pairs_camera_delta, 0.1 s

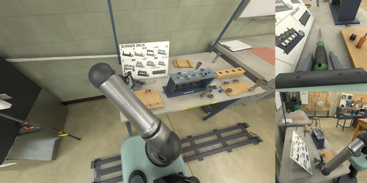R 17 -71 830, 83 12 54, 27 77 -58, 47. Base. Camera 634, 0 -60 -80

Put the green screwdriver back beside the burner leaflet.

position x=+0 y=+0 z=+0 rotation rx=-0.1 ry=+0.0 rz=+0.0
